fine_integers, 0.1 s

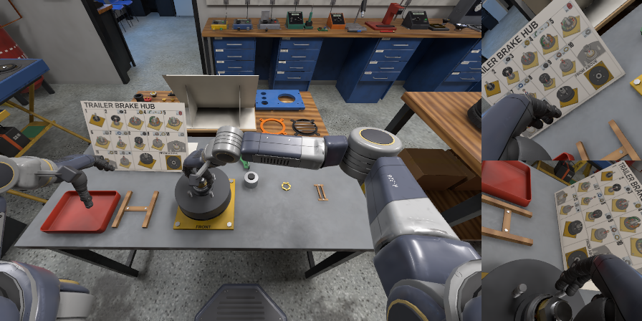R 455 136 169, 1 0 -100, 50 86 1, 62, tips 19 8 124, 24 84 126, 6 86 125, -9 39 62, -21 38 56. L 388 396 239, 0 0 -100, -100 0 0, 96, tips 15 12 123, 21 -106 124, 4 -106 125, -13 -107 122, -28 -104 102. Base. Head 0 50. Camera 110 2 676, 64 0 -77, 0 -100 0
45472,13629,16899,8185,30284,74,6207,1861,763,12439,2390,8377,12578,568,8564,12512,-942,3922,6158,-2114,3839,5597,38832,39567,23946,-22206,22197,64,9600,1507,1202,12308,2107,-10567,12423,401,-10620,12530,-1251,-10690,12154,-2811,-10437,10222,0,0,0,-6,8713

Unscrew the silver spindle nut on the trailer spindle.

45542,13573,16890,8220,30276,63,6695,1588,503,12464,2384,8725,12565,612,8776,12519,-943,3932,6349,-2118,3849,5786,38870,39538,23943,-22202,22200,69,9600,1507,1203,12308,2107,-10566,12423,400,-10620,12530,-1251,-10691,12154,-2811,-10437,10222,-15,-4,-2,0,8709
